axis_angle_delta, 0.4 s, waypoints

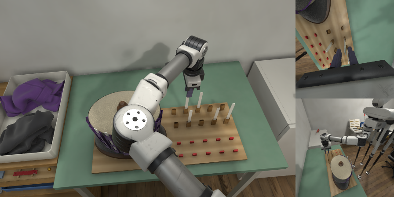R 807 25 171, 0 0 -100, 100 0 0, 22. Base. Camera 258 189 868, 61 0 -79, -7 -100 -6

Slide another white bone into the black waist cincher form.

position: 0.0 0.0 -0.1; gripper: 0.0
